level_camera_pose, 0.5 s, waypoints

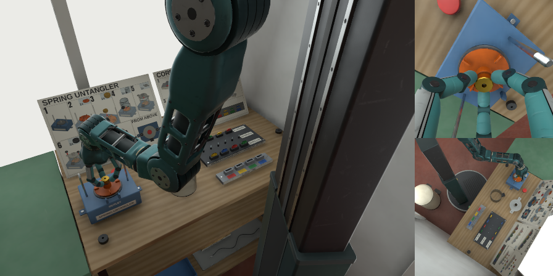R -331 651 651, 0 100 1, 61 0 -79, 23, tips 0 -20 153, 18 10 153, -17 10 154. Base. Camera 759, 0 60 80, 100 0 0
R417663413500600501561500421023t500500500i500500500m500500500 B500500500

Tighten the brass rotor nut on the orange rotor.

R417663413500600500498500400005t500511495i485492492m515492492
